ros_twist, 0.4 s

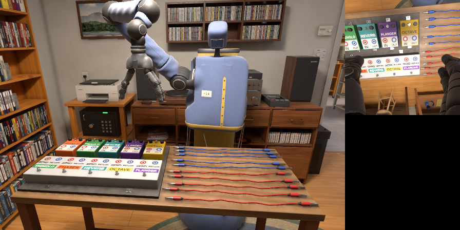R 627 -295 324, 0 0 -100, 0 100 0, 152, tips 0 -92 177, 15 90 178, -15 90 178. Base. Camera 1444 44 537, -92 -23 -33, -24 97 -1

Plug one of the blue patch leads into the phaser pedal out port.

twist: {linear: {x: 0.000, y: -0.001, z: -0.074}, angular: {x: 0.00, y: 0.00, z: 0.00}}
gripper: {position: 0.130}
thumb: {thumb_x: 0.000, thumb_y: 0.038, thumb_z: -0.001}
index: {index_x: 0.000, index_y: -0.041, index_z: -0.001}
middle: {middle_x: 0.000, middle_y: -0.041, middle_z: -0.001}
cmd_vel: {linear: {x: 0.000, y: 0.000}, angular: {z: 0.000}}
